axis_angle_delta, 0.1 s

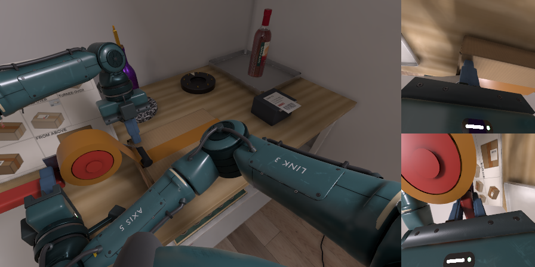R 394 208 903, 94 35 0, -3 8 -100, 22. L 515 51 858, -21 -7 -98, 34 -94 -1, 0. Base. Head -15 44. Camera 108 -21 1235, 70 -19 -69, -26 -97 0

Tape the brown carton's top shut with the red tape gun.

right position: -0.5 1.3 -0.1; rotation: 0.90 0.41 0.11 1.1; gripper: 0.0
left position: 0.0 0.0 -0.6; rotation: 0.05 0.80 0.60 0.2; gripper: 0.0
